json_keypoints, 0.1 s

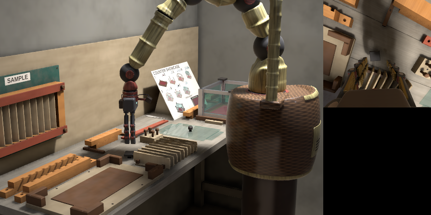R 543 295 944, 0 -1 -100, 33 -94 0, 64. Base. Camera -380 1958 1556, 41 -88 -25, -91 -42 -1
{"arm": {"points": [543.5, 295.3, 1063.9, 529.0, 334.1, 943.8, 557.0, 255.2, 944.1]}, "base": [0.0, 0.0, 0.000]}

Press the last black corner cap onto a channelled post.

{"arm": {"points": [548.3, 304.2, 1057.5, 533.2, 343.9, 937.7, 563.3, 265.7, 937.3]}}
